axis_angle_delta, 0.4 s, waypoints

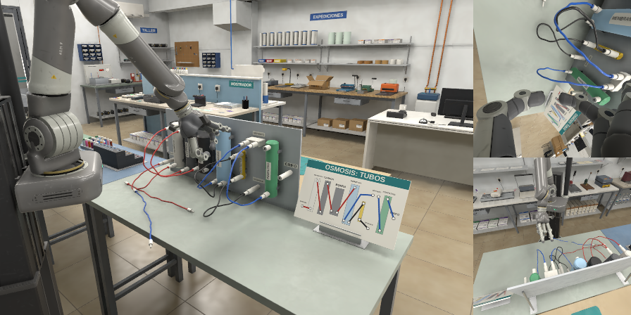R 538 76 317, 49 3 -87, 65 66 38, 23, tips 0 -24 158, 30 124 157, 0 22 160, -30 122 159. Base. Camera 224 -1013 670, 34 89 -31, 93 -36 -1

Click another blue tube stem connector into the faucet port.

position: -6.3 0.1 -3.6; rotation: -0.09 0.12 -0.99 26.4; gripper: 2.3; thumb: 0.0 0.0 0.0; index: 0.0 -0.1 0.1; middle: 0.0 0.0 0.0; ring: 0.0 0.3 -0.3
base: 0.0 0.0 0.0
